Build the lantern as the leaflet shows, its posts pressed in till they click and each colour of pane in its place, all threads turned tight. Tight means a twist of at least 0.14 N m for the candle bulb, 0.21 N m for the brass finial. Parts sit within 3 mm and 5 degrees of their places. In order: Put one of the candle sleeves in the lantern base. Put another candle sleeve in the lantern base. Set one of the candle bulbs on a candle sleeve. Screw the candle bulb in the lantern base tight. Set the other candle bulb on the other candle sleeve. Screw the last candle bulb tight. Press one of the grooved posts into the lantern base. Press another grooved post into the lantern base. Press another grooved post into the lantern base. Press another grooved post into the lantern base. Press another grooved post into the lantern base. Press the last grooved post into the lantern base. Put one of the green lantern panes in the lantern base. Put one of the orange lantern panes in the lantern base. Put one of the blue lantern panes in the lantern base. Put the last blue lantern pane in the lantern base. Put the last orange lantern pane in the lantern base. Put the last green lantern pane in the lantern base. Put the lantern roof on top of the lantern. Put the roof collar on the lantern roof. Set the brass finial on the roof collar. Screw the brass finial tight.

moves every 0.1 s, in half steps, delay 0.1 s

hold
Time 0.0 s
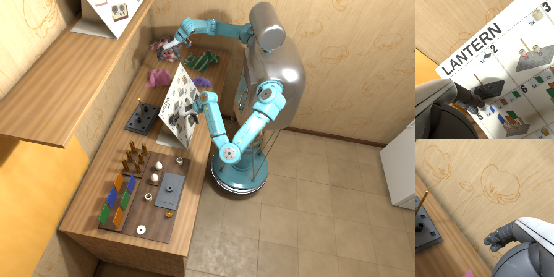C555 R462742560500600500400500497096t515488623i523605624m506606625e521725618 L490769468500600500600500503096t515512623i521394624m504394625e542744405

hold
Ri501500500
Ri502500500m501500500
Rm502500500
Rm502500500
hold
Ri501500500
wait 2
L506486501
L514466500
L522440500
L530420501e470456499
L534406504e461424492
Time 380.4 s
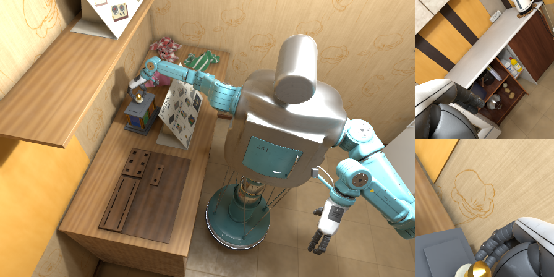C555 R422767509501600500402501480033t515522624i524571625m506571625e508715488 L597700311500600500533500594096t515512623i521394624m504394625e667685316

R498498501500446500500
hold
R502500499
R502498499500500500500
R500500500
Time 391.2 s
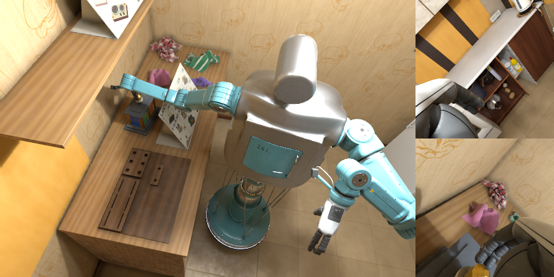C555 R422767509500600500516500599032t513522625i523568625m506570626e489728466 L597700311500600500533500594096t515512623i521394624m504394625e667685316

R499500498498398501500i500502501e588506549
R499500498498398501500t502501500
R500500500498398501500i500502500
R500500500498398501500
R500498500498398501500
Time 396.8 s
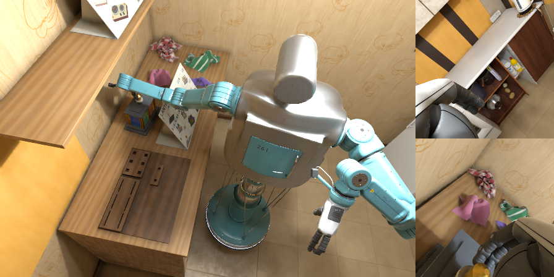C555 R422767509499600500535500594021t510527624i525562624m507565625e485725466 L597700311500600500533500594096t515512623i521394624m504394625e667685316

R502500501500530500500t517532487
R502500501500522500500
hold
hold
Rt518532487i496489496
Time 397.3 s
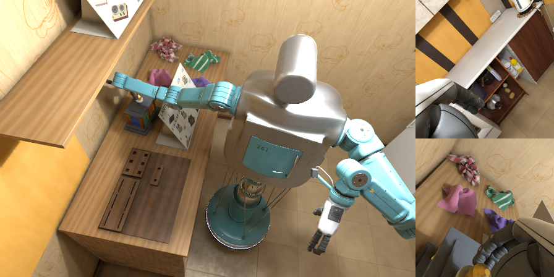C555 R422767509500600500551500586021t510527624i525561624m507565626e478721463 L596700311500600500533500594096t515512623i521394624m504394625e667685316

hold
Rt513525492i498491497m499487495
Rt505509498i500497499m500495498
Rt499500500i501500500m500501500
Rt500499500i500501500m500501500
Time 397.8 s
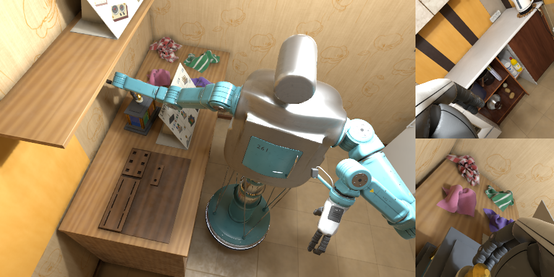C555 R422767509500600500551500586022t511526624i525562624m507565626e478721463 L597700311500600500533500594096t515512623i521394624m504394625e667685316

R502498499t500499500i500502500m500502500
R503482503t501499500i500503500m500503500
R505462511t501496500i500506500m500505500
R515446531t503491500i500512501m500510500
R525442555t504487500i499516501m500514500
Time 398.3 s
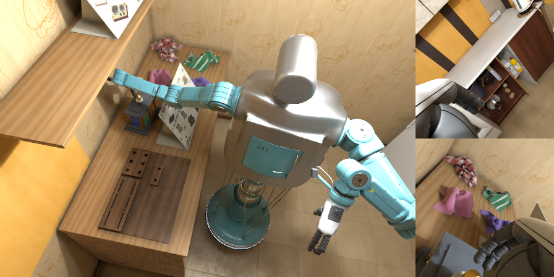C555 R423762511500600500552500586033t511521624i525568625m507570626e479720464 L597700311500600500533500594096t515512623i521394624m504394625e667685316

R538456579t503485500i499518501m499516500
R544474594t502485500i499518500m499517500
R548490601t501489500i500513500
R547498597
R538504579
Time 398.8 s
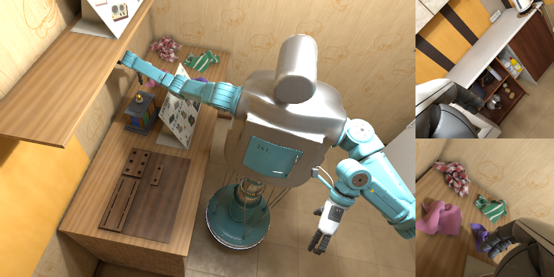C555 R433754533500600499552501586077t515501625i524593626m506593626e483714475 L597700311500600500533500594096t515512623i521394624m504394625e667685316

R528506557
R515504531
hold
hold
hold
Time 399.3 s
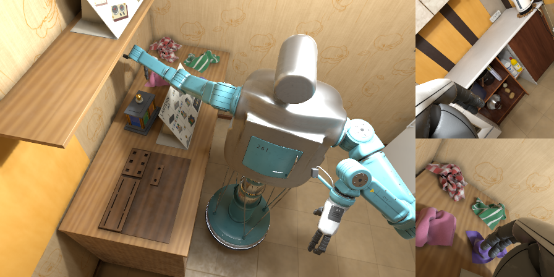C555 R438755543500600500552500586080t515499625i524594626m506594626e485710479 L597700311500600500533500594096t515512623i521394624m504394625e667685316

hold
hold
hold
hold
hold
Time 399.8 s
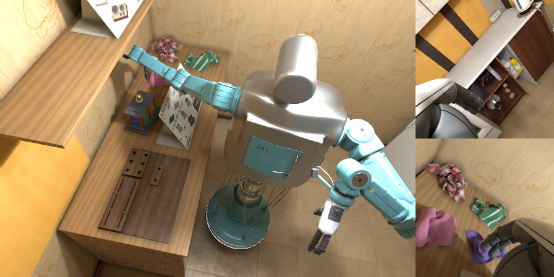C555 R438755543500600500552500586080t515499625i524594626m506594626e485710479 L597700311500600500533500594096t515512623i521394624m504394625e667685316

hold
hold
hold
hold
hold
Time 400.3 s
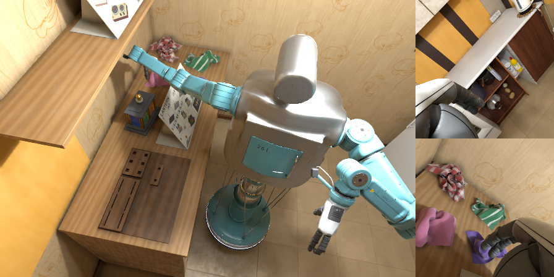C555 R438755543500600500552500586080t515499625i524594626m506594626e485710479 L597700311500600500533500594096t515512623i521394624m504394625e667685316

done
